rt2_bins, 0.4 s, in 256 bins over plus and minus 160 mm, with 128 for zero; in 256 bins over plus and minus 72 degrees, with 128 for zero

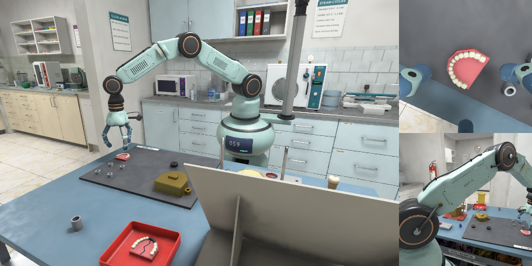R 467 -429 932, 0 0 -100, 100 5 0, 77, tips 0 -47 147, 41 23 147, -40 23 147. Base. Camera 1071 222 1262, -86 -39 -32, -41 91 0

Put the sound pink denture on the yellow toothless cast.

0 127 130 102 127 128 128 115 128 128 128 128 128 128 128 128 128 128 128 128
